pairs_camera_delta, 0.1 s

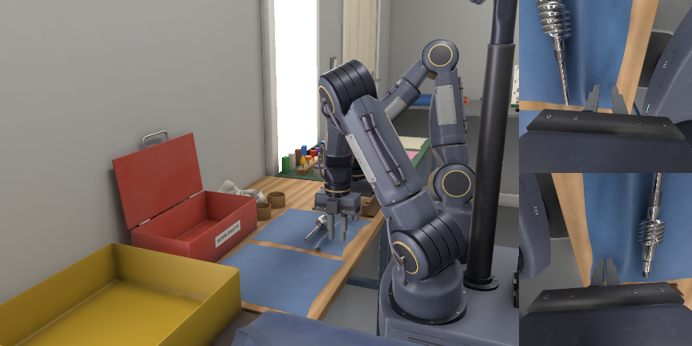R 278 128 1417, 4 96 28, -89 -9 45, 4. L 208 168 1291, 4 96 28, 89 10 -45, 21. Camera 560, -4 -96 -28

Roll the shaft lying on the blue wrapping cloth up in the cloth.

R: position x=-4 y=+0 z=+1 rotation rx=+0.0 ry=+0.0 rz=+0.2 grip=+28 | L: position x=-4 y=-1 z=+1 grip=+14
